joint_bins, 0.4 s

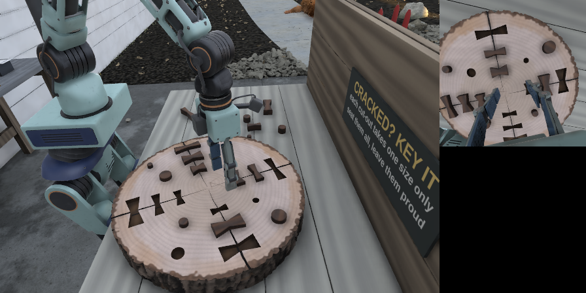R joints 30 30 1 107 -1 43 -55, 446 -229 136, 0 0 -100, 45 -89 0, 69. Torso joints 400. Base. Camera 501 -721 574, -9 80 -59, 100 5 -8

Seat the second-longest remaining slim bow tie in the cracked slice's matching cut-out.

98 106 134 163 126 114 159 158 128 128 128 128
